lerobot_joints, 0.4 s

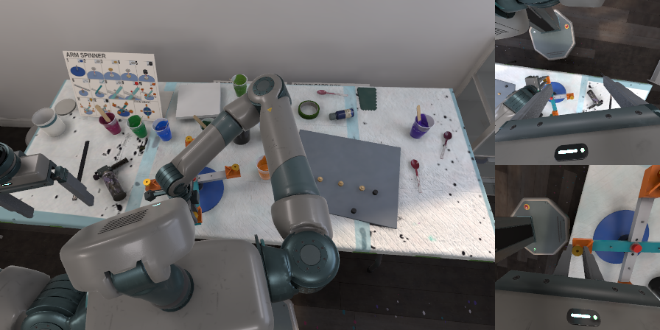R joints 92 7 -108 126 81 -74 -142, 369 39 132, 0 0 -100, 99 -14 0, 26. L joints 140 60 -91 137 -42 100 -99, 303 277 484, 0 0 -100, 0 100 0, 128. Torso joints 726. Base. Camera -55 -139 1098, 51 -3 -86, -18 -98 -7
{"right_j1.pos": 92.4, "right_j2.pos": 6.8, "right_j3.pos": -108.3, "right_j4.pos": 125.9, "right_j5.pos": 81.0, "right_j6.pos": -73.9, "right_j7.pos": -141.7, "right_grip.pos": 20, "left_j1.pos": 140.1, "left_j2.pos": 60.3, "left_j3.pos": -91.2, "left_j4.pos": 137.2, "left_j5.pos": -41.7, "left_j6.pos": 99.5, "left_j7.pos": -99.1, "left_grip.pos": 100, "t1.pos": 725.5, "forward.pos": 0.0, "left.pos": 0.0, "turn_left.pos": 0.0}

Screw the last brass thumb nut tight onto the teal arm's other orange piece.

{"right_j1.pos": 88.8, "right_j2.pos": 7.7, "right_j3.pos": -104.8, "right_j4.pos": 126.1, "right_j5.pos": 79.6, "right_j6.pos": -78.7, "right_j7.pos": -82.2, "right_grip.pos": 0, "left_j1.pos": 140.1, "left_j2.pos": 60.3, "left_j3.pos": -91.2, "left_j4.pos": 137.2, "left_j5.pos": -41.7, "left_j6.pos": 99.5, "left_j7.pos": -99.1, "left_grip.pos": 100, "t1.pos": 725.5, "forward.pos": 0.0, "left.pos": 0.0, "turn_left.pos": 0.0}
